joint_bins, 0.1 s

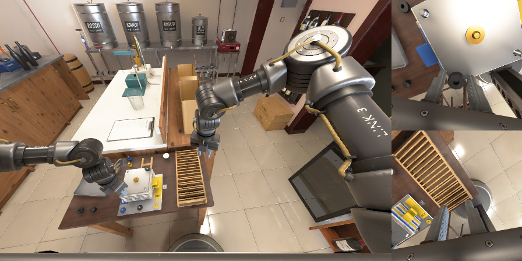R joints 109 2 -118 105 -59 12 26, 465 -37 1122, 0 0 -100, -26 -97 0, 30. L joints 78 56 -111 124 -67 -23 125, 358 351 970, 0 0 -100, -48 -88 0, 36. Torso joints 919. Base. Head 0 46. Camera 131 1 1617, 70 0 -72, 0 -100 0

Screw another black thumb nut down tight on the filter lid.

128 128 128 128 128 128 128 69 128 128 129 128 128 128 132 0 128 128 128 128 128 128
